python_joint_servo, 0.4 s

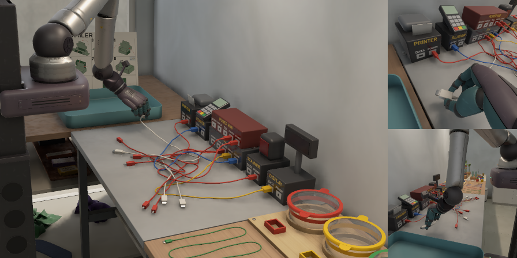R joints -43 65 13 101 86 -52 16, 451 295 56, 34 25 -91, 58 -81 0, 5, tips 15 34 124, 15 62 125, 7 45 63, -10 43 56, -22 42 51. Torso joints 810. Base. Camera -266 -1655 799, 41 84 -36, 91 -42 4
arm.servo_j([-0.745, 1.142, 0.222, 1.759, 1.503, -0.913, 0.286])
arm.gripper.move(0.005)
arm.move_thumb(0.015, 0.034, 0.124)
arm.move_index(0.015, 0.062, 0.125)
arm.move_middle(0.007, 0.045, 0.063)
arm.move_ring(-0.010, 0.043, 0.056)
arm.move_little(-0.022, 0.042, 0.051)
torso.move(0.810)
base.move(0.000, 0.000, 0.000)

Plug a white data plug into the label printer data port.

arm.servo_j([-0.711, 1.226, 0.289, 1.520, 1.824, -1.087, 0.204])
arm.gripper.move(0.000)
arm.move_thumb(0.016, 0.040, 0.123)
arm.move_index(0.016, 0.055, 0.123)
arm.move_little(-0.021, 0.042, 0.052)
